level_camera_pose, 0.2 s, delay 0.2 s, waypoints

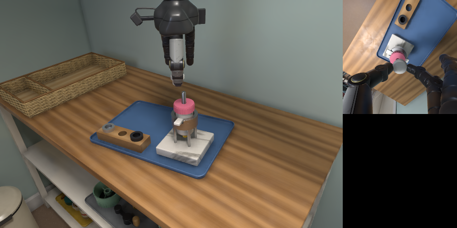R 1 261 616, -2 100 1, 5 -1 100, 27, tips 0 -27 175, 30 98 175, 0 24 177, -30 96 176. Base. Camera 504, -3 53 85, 100 6 0
R500565404498600501505499600027t500500500i500500500m500500500r500500500 B500500500

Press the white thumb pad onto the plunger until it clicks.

R502569402500600500506500600013t500524490i500496501m500463483r500498500 B501500500
